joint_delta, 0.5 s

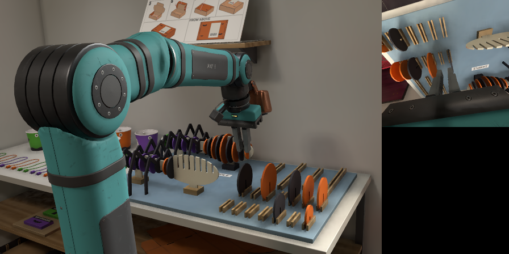R joints -7 -10 108 -1 67 5, 606 60 167, 25 2 -97, -3 100 1, 13. Camera -346 -433 475, 80 56 -22, 56 -83 -6

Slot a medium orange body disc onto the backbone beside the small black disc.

R655527500539475334500
